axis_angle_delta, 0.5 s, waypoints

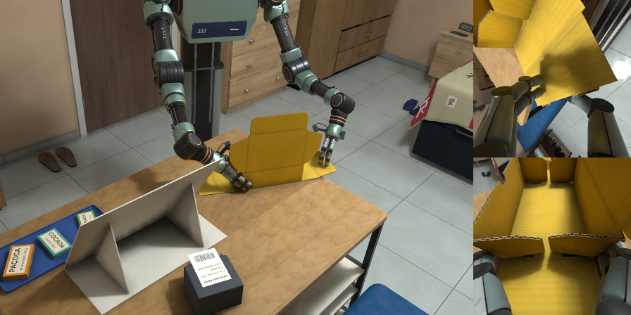R 629 -88 22, 3 79 -61, 100 -2 2, 126, tips 0 -91 135, 12 79 142, -12 75 146. L 642 252 17, 46 -45 -76, -55 53 -65, 26, tips 0 22 146, 12 -21 147, -12 -21 147. Base. Camera 1807 -626 955, -76 34 -56, 36 93 7

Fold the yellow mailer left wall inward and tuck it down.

right position: -0.2 0.0 -0.3; rotation: -0.12 0.95 0.30 0.5; thumb: 0.0 1.0 0.6; index: 0.0 -0.8 0.4; middle: 0.0 -0.7 0.3
left position: -0.1 -1.8 5.8; rotation: -0.67 -0.71 -0.24 3.7; thumb: 0.0 0.0 0.0; index: 0.0 0.0 0.0; middle: 0.0 0.1 0.0
base: 0.0 0.0 0.0
